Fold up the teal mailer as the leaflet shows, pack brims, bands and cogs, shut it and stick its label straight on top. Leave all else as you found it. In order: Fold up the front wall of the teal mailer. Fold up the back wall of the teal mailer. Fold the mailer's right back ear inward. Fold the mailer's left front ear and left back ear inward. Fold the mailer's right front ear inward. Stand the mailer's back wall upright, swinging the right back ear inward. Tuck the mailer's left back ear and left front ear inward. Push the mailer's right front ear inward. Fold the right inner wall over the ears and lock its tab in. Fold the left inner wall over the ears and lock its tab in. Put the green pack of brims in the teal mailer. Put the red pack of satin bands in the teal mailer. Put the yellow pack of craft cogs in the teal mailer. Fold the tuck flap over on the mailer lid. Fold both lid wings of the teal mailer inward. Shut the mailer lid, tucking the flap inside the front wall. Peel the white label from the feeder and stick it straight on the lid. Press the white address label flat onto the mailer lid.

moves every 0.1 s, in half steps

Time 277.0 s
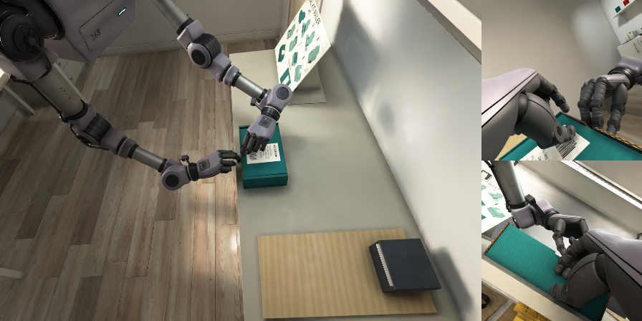C557 R479684368579556524555417510017t515531625i522563626m505563625r489540566l473538559e364644380 L491669367462580453531559574011t516472624i522436625m505457575r489461566l473463560e457623446

R498502499 Lt498505501
Lt498504501
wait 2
R485500500t500499500i500501500m500501500 L496492498t498507501i500497500
R469496495t500495500i500505500m500505500 L497474503t498511501i501494500
R459482479t500492500i501508500m500508500 L503450523t499512500i501491500
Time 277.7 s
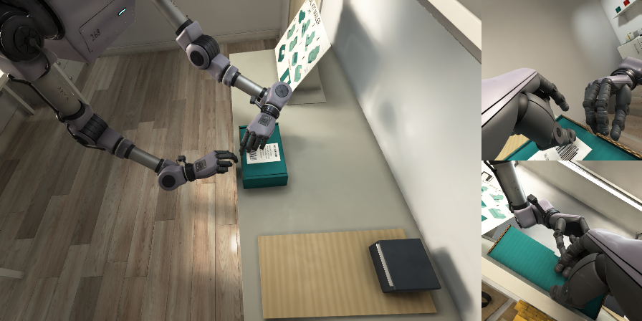C557 R475683367579556524555417510023t515528625i522566626m505566625r489540566l473538559e361643380 L490666367462580453531559575020t514480625i522432625m505457575r489461566l473463560e456624446

R461464460t500490500i501510500m500510500 L511436547i501490500
R462452449t500489500i501511500m500510500 L517438567497498501500t501506499i501489500
R462452448t500489500i501511500m500511500 L515450577497494501500t501507499i501489500
R466452431t500489500i501511500m500511500 L515458588496492500500t501507499i501492500
R474452413t500492500 L513462592496490500500
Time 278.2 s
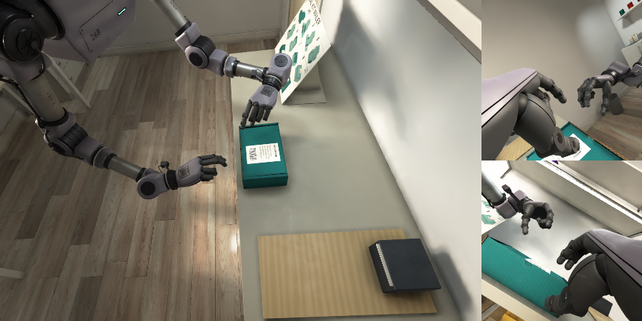C557 R465671352579556524555417510057t515511625i524583626m505583625r489540566l473538559e348641369 L494652386465579449528560575039t515491624i524417626m505457575r489461566l473463560e451631457

R482452401 L514464590494490499500t500502500
R483456408 L512466585495490497500i500499500
R489472442 L508480554
L503492521499498502500
hold
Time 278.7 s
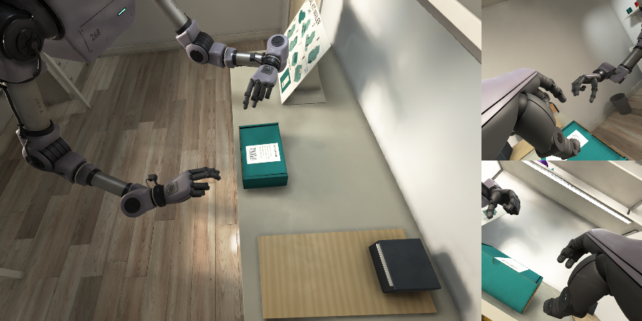C557 R463664337579556524555417510062t515508625i524585626m505585625r489540566l473538559e343637352 L496646399469578445524562574041t515492624i524415625m505457575r489461566l473463560e449635470

L500502500
hold
hold
L500500500
hold
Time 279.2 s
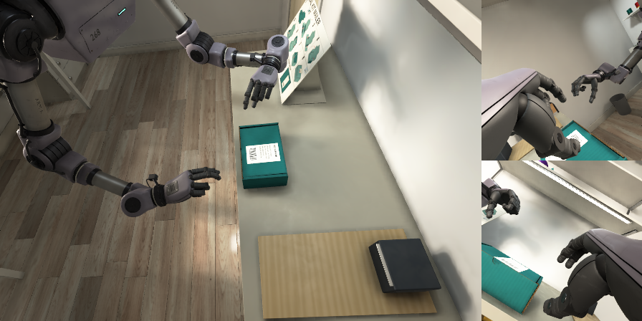C557 R463664337579556524555417510062t515508625i524585626m505585625r489540566l473538559e343637353 L496646399468578445524562574041t515492624i524415626m505457575r489461566l473463560e449635470

hold
hold
hold
hold
hold
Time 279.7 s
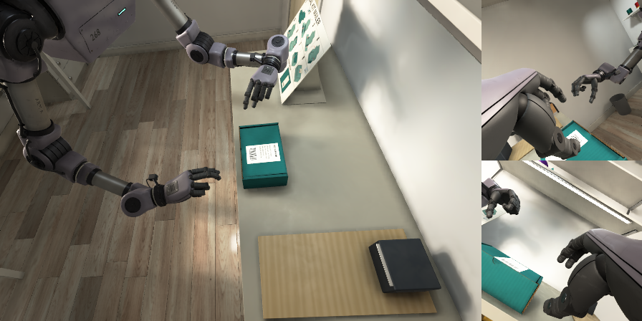C557 R463664337579556524555417510062t515508625i524585626m505585625r489540566l473538559e343637353 L496646399468578445524562574041t515492624i524415625m505457575r489461566l473463560e449635470

done
